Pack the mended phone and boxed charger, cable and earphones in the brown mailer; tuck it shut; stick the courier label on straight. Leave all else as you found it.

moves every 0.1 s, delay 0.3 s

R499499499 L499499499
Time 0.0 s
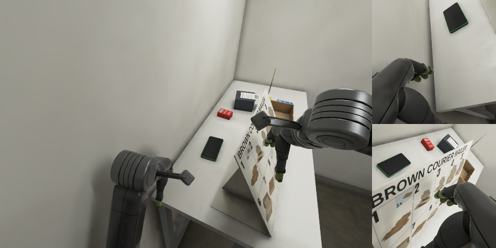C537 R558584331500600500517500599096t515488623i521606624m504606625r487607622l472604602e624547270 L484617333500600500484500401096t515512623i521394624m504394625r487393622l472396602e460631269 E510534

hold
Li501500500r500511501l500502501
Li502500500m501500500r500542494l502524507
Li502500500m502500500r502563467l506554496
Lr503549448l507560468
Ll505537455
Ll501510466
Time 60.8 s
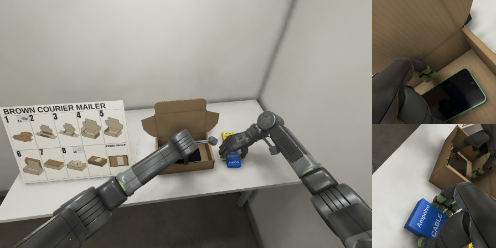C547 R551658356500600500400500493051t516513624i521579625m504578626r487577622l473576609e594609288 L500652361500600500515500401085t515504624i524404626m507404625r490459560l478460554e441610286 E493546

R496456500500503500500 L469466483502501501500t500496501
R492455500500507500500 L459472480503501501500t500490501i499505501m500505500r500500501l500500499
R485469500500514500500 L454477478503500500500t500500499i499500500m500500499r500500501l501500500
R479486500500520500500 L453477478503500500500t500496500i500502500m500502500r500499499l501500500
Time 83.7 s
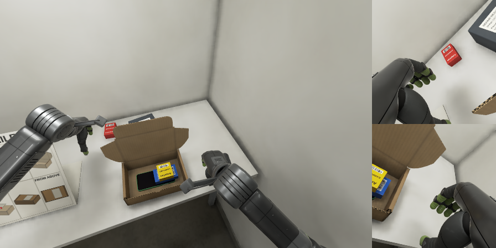C546 R521633326499599514487486598049t515515624i521579625m504579625r488579621l472582609e583628259 L413621355489599498526501403074t515498624i521409625m504409625r488407621l473409609e389595268 E493546

L499519548501500499500t500502500i500498500m500499500r500499500l500499499
L500528543t500506500i500494500m500494500r500494500l500495498
L501533537501501500500t500503500i500497500m500498500r500498500l500496498
L502531528t500506500i500494500m500493500r500493500l500493497
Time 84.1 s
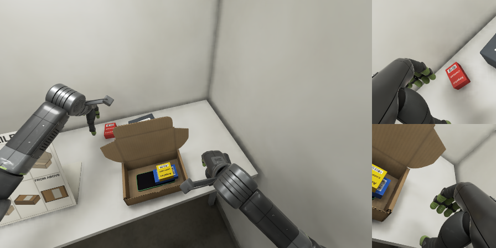C546 R521633326499599514487486598049t515515624i521579625m504579625r488579621l472582609e583628259 L412624377491600497525500403081t515501624i521405626m504405625r488405621l472405607e400592283 E493546

L502523519501501500500t500506499m500493500r500494500l499493497
L501512509i500496499r500494500
Ll499496498
hold
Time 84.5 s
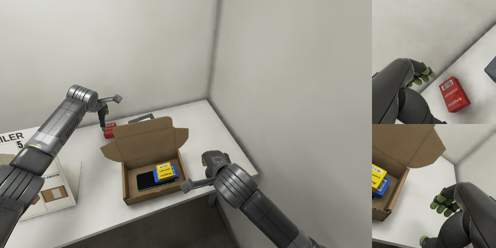C546 R521633326499599514487486598049t515515624i521579625m504579625r488579621l472582609e583628258 L412636391492600497524499403090t515506624i521400626m504401625r488401622l473403606e410590291 E493546

hold
hold
hold
L500506502
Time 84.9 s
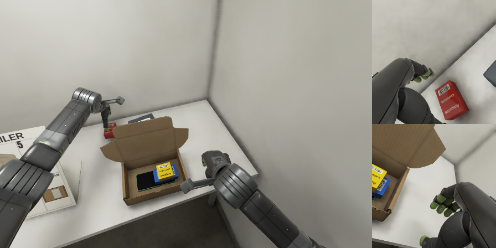C546 R521633326499599514487486598049t515515624i521579625m504579625r488579621l472582609e583628258 L412639394492600498524500403096t514510623i521399626m504395625r488395622l472396603e412590293 E493546

L499514505
L499522506
L499527506
L499526504
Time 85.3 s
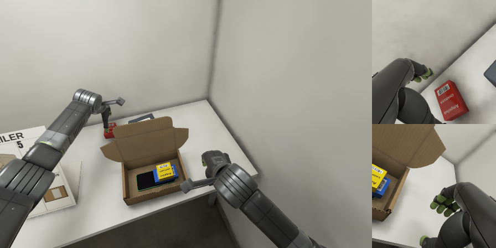C546 R521633326499599514487486598049t515515624i521579625m504579625r488579621l472582609e583628259 L412642395492600498524500403096t515510623i521399626m504395625r488395622l472396603e413590293 E493546

L500522502t500494501i500499500m500503500r500503500l500502501
L500517500t500488501i500505500m500508500r500508500l501506503
L500514499t500486501i500509500m500512500r500512500l501508504
L500507499t500488500i500510499m500512500r500512500
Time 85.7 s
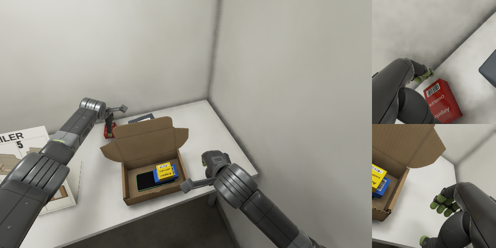C546 R521633326499599514487486598049t515515624i521579625m504579625r488579621l472582609e583628258 L411653397492600497524499403096t515510623i521399626m504395625r488395622l472396603e420589297 E493546

Lt500489500i500509499m500512500r500512500l500507503
Lt500499500i501500500m500507500r500506500l500509503
Lt500490500i500501501m499500500r500501500l500505502
Lt500480499i500505501m500500499
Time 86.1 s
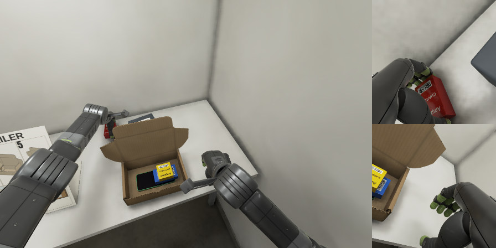C546 R521633326499599514487486598049t515515624i521579625m504579625r488579621l472582609e583628258 L411658397492600498524500403072t515496624i521409625m504409625r488410622l473406607e425588299 E493546

L500497499t500473498i500510500m500503499r500502500
L500489499t500478498i500511500m501506499r500503500
L500479498t500478498i500513500m500508500l500501500
L500469495
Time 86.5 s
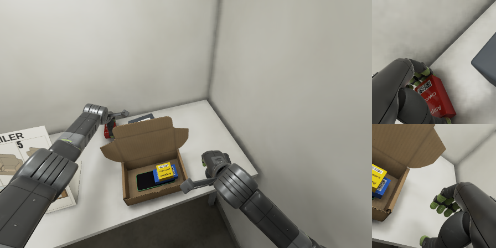C546 R521633326499599514487486598049t515515624i521579625m504579625r488579621l472582609e583628258 L411658397492600498524500403071t515494624i521408626m504408625r487409622l472410609e425588299 E493546

L501462490m500508500
L500456482e467503482
L500454472500500500500e462502477
L501456466
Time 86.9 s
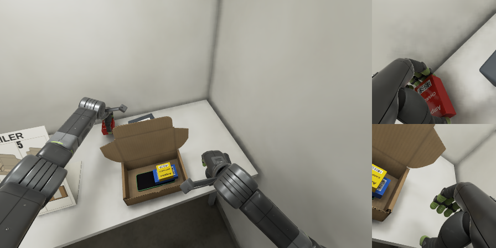C546 R521633326499599514487486598049t515515624i521579625m504579625r488579621l472582609e583628258 L411646395491600498524500403070t515493624i521409625m504409625r487409621l472412609e416591294 E493546

L502458462500499500500
L503465456500499501500t499477498
L503473451499499501500
L504485446
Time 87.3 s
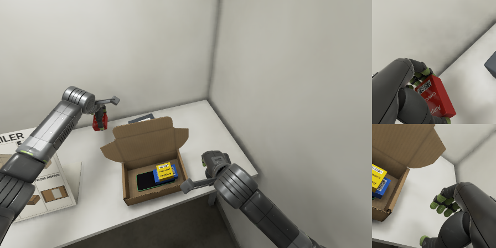C546 R521633326499599514487486598049t515515624i521579625m504579625r488579621l472582609e583628258 L412630384491600499524501403070t516493624i521409625m504409625r487409621l472412609e404592286 E493546

L504493445499499500500
L505499444
L506500444499499500500
L509502444e479497463
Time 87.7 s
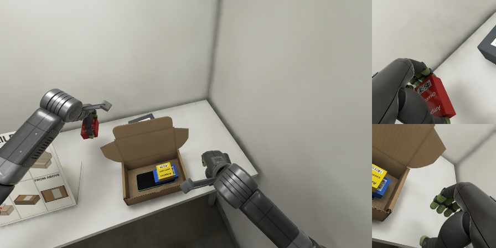C546 R521633326499599514487486598049t515515624i521579625m504579625r488579621l472582609e583628259 L413621363489599499525502403070t515493624i521409625m504409625r487409621l472412609e392594273 E493546

L511502446
L514503446
L518503447
L525505453499499499500
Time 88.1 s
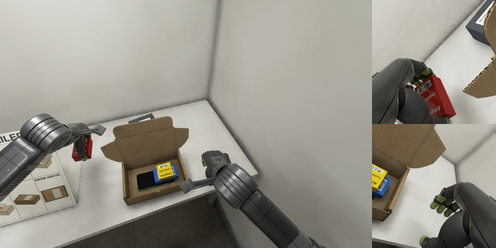C546 R521633326499599514487486598049t515515624i521579625m504579625r488579621l472582609e583628259 L416622340489599499527502404070t515493624i521409625m504409625r487409621l472412609e383595257 E493546

L532508463
L542511484
L548513507
L551514520499499499500e542531540
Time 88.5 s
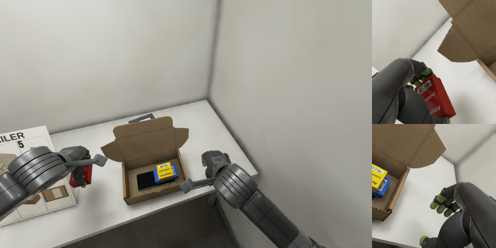C546 R521633326499599514487486598049t515515624i521579625m504579625r488579621l472582609e583628259 L427624317490599499527502404070t515493624i521409625m504409625r487409621l472412609e379596245 E493546

L551515523e543525539
L549514523499500499500
L546513521
L536509516t499477498m501507500r501504500
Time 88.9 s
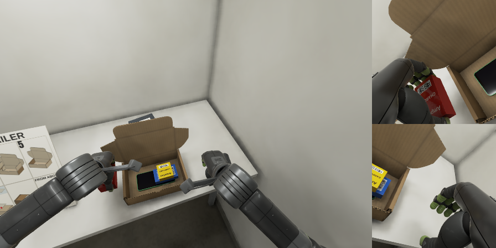C546 R521633326499599514487486598049t515515624i521579625m504579625r488579621l472582609e583628259 L444630321491600498528501404070t515493624i521409625m504409625r487409621l472412609e391606255 E493546

L526506510
L513503505
L504501502
hold
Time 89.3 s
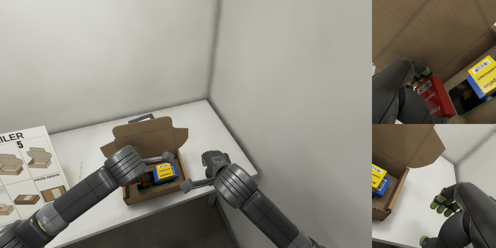C546 R520633326499599514487486598049t515515624i521579625m504579625r488579621l472582609e582628259 L462635329491600497528500404070t514493624i521409625m504408625r488409621l472412609e408613267 E493546

hold
hold
L500499499500499500500
L499503500
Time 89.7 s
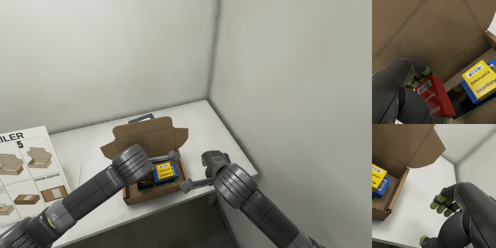C546 R521633326499599514487486598049t515515624i521579625m504579625r488579621l472582609e583628259 L464635330491600497528500404070t514493624i521409625m504408625r488408621l472412609e411614269 E493546

L499511501
L499521503
L499529504
L498531503e496503490
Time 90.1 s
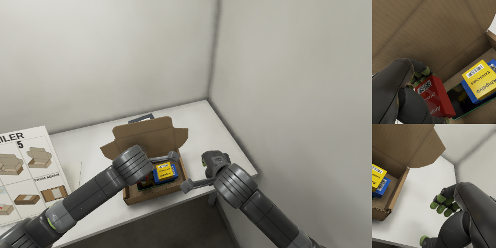C546 R521633326499599514487486598049t515515624i521579625m504579625r488579621l472582609e583628259 L464637330491600497529500404070t514493624i521409625m504408625r488408621l472412609e411614269 E493546

L499527501
L499520501t500489500i499506501m500504500r500502500
L500516500t501500500i500500501m500501500r500501500
L500510500t500501500i500499500m500499500r500499500l500499500
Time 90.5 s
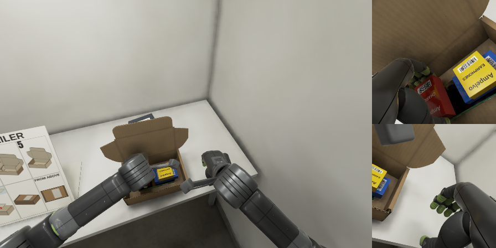C546 R521633326499599514487486598049t515515624i521579625m504579625r488579621l472582609e583628259 L463650332491600497529500404070t514493624i521409625m504408625r488408621l472412609e410616264 E493546

L500504500t500501500i500498500m500498500r500498500l500498500
Lt499501500i500498499m500497500r500497500l500498499
Lt499502500i500497500m500497500r500497500l500497499
L500494499t500509500i500493500m500493500r500493500l500493497
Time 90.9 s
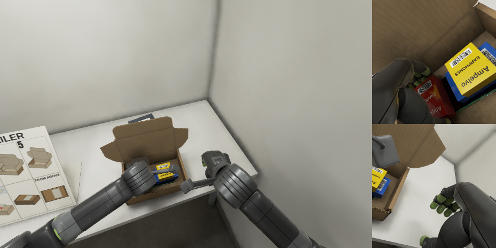C546 R521633326499599514487486598049t515515624i521579625m504579625r488579621l472582609e583628259 L463655332491600497529500404073t515496624i521407626m504407625r488408621l472410609e411617263 E493546

L501486499i500495500m500495500r500495500
L501475499i500499500m500498500l500493497
L501464498t501501500
L501462497l499495498e498492513
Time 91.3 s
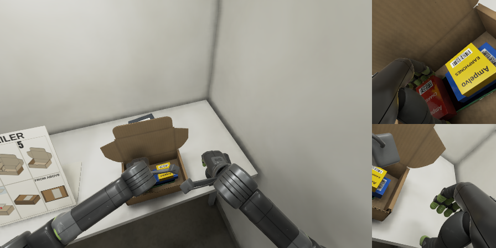C546 R521633326499599514487486598049t515515624i521579625m504579625r488579621l472582609e583628259 L463654331491600497529500404086t514502625i521401626m504402626r488402622l473407608e411617263 E493546

L501471497
L500482498
L500491499
hold
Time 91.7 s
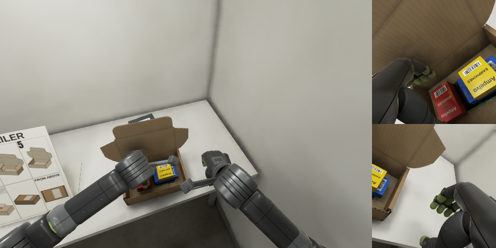C546 R521633326499599514487486598049t515515624i521579625m504579625r488579621l472582609e583628259 L464640331491600498529500404089t515505624i521401626m504401625r488401621l472401605e410615267 E493546

L500500500
hold
hold
hold
B495506500
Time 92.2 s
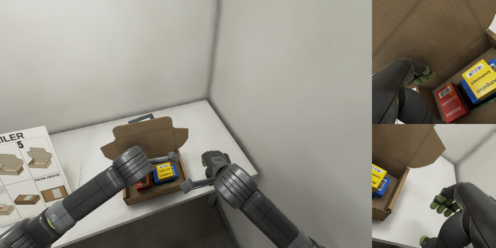C546 R521633326499599514487486598049t515515624i521579625m504579625r488579621l472582609e583628259 L464637330491600497529500404089t515505624i521401626m504401625r488401621l472401605e411614269 E493546

B486516501
B476528502
B468537503
B464542503
B462545503
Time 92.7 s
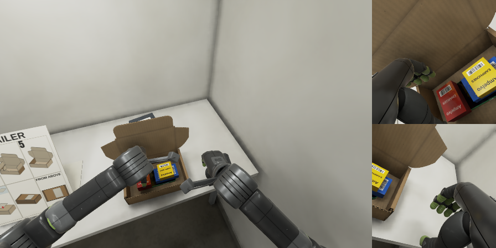C547 R520634325498599513487487598049t515515624i521579625m504579625r488579621l472582609e581628257 L463637329491600497529500404089t515505624i521401626m504401625r488401621l472401605e409614267 E493546

B463543503
B467538503
L502499501500501500500 B474530502
B483520501
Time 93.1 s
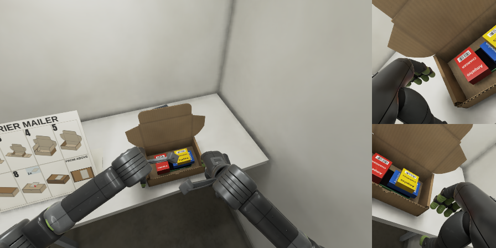C546 R521633326499599514487486598049t515515624i521579625m504579625r488579621l472582609e581628257 L464637330491600498529500404089t515505624i521401626m504401625r488401621l472401605e409614267 E493546

hold
hold
L504501505
hold
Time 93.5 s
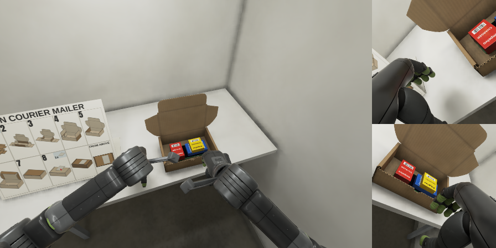C546 R521633327499599514487486598049t515515624i521579625m504579625r488579621l472582609e584628260 L464636331492600498528500404089t515505624i521401626m504401625r488401621l472401605e412614270 E493546

hold
hold
L498499498
hold
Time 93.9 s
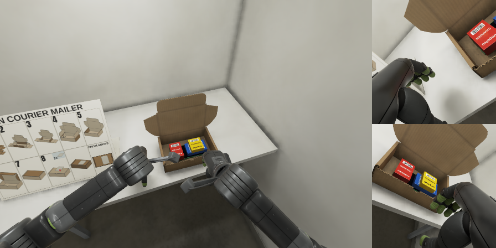C547 R520634326498599514487486598049t515515624i521579625m504579625r488579621l472582609e582628258 L463637330491600497528500404089t515505624i521401626m504401625r488401621l472401605e410614268 E493546

hold
hold
R500501505500499503500t500501500r500499500l500499500 L503492504502501499500t500499500i500501500m500502500r500501500l500501500
R500502512499497507500t500504500i500497500m500498500r500497500l500497500 L506483508504502497500t500495501m500501500r500504500l500503502
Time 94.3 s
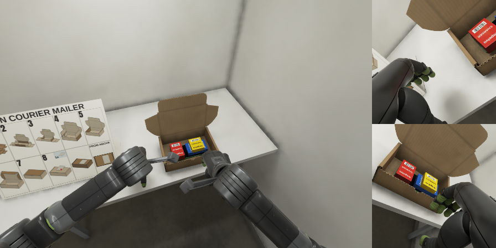C546 R521633326499599514487486598049t515515624i521579625m504579625r488579621l472582609e583628259 L464637330492600498528500404089t515505624i521401626m504401625r488401621l472401605e411614269 E493546

R502504521498495512500i500499500m500499500r500496500l500496500 L511472515506502495500t500498500m500502500r500502500l500501500
R503505528498494516500t501511499i500495500m500498500r500495500l500495500 L515463520507503493500t500497500i500504500m500505500r500505500l500501501
R503506532498494519500t500503500m500496500l500496500 L517459523508504492500t500498500r500505500l500504502
R503506534498494520500t500503500i500495500m500493500r500495500l500495500 L518457523510504492500t500497500i500504500m500505500r500505500l501506503
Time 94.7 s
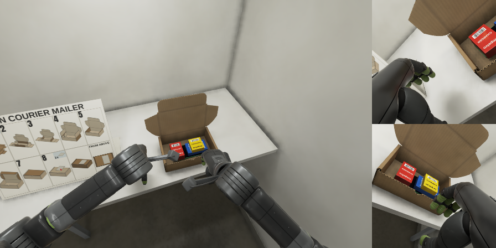C546 R520634328494599513486486598048t515516624i521579625m504579625r488578621l472580609e584627259 L465634332493600500527502404086t515503625i521402626m504402625r488402621l472402606e411613270 E493546

R502506533499493520500t500501500i500496500m500495500r500495500l500495500 L517458523510504492500t500497500i500503500m500505500r500505500l500503501e508488520
R502506531499494519500t500502500i500496500m500495500r500495500l500495500 L517458523509504492500t500495500i500503500m500505500r500505500l500504501e508487520
R502504524499496514500t500503500i500496500m500496500r500496500l500496500 L516458523509504492500t500497500i500503500m500505500r500505500l500504501e510487519
R501502516500497510500i500496500m500496500 L517459524510504491500t500495500i500506500m500505500r500505500l500507501e511488517
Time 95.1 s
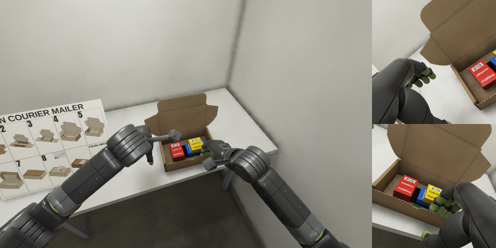C546 R520636341468594508480485597036t515522624i521573625m504574625r488573621l472574609e591624260 L472617342504599512523511403078t515500625i521407626m504407625r488408621l472407608e415610277 E493546

R501500508t500503500i500497500m500497500 L516464529511504491500t500492500i500509500m500505500r500505500
R500500502500500502500t500505500i500497500m500499500 L515471534511504491500t500491500i500505500m500505500r500505500l500505500
R499499499t500500501i500499500m500499500 L512482539511504491500t500492500i500504500m500505500r500505500l500504500
Rt500503500i500498500m500499500 L509493540510504491500t500498500i500504500m500505500r500505500l500504500
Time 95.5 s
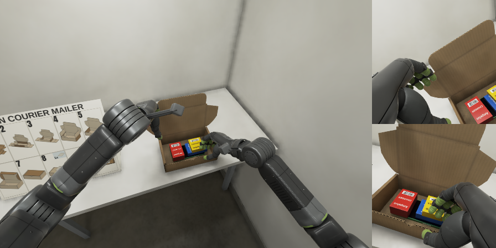C546 R520638352447585503476482595027t515526624i521568625m504568625r488567621l472569609e595621264 L481597354519594527518524405065t515494625i521413626m504415625r488415621l472414609e420603287 E493546

Rt500499500i500501500 L506500534508503493500t500498500i500504500m500505500l500503500
Ri500501500 L503503524506502495500t500501500i500501500m500501500
L500503512t500494499i500503499m500502499
Lt500498500i500503500m500501500
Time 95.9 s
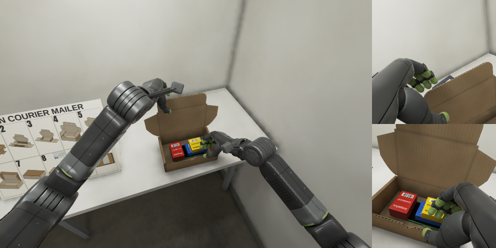C546 R520638352447585503477482596023t515528624i521565625m504566625r488567621l473569609e594621264 L487591371532587538516535408051t515486625i521420626m504421626r488421621l472420609e423602289 E493546

Lt500495499i500503500m500502500
Lt500501500i500501500m499500500
Lt500501500
Lm500499500
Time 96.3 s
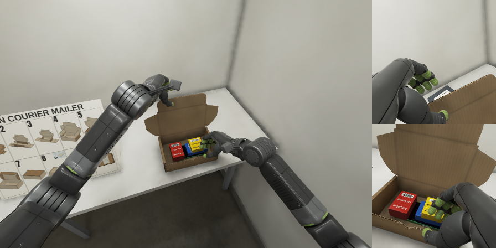C546 R520638352447585503477482596024t515527624i521567625m504566625r488567621l473569609e594621264 L487592376535584541516538409045t515483624i521423625m504423625r488422621l472421609e424603289 E493546

R499498499
R498498498 L498499498
hold
hold
hold
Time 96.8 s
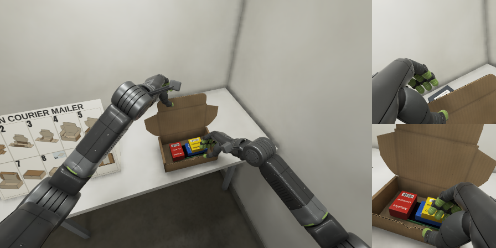C546 R520638352447585503477482596024t515527624i521567625m504566625r488567621l473569609e594621264 L487592376535584541516538409045t515483624i521424625m504423625r488422621l472421609e424603289 E493546

R500507499 L502504501t500498500i500502500m500502500r499502500l500502500
R499515499 L505510504t500495500m500501500r499506500l500506500
R495521499 L507516507t500498500m500502500r500502500l500502500
R492522500 L508518508t500495500i500505500m500505500r500505500l500505500
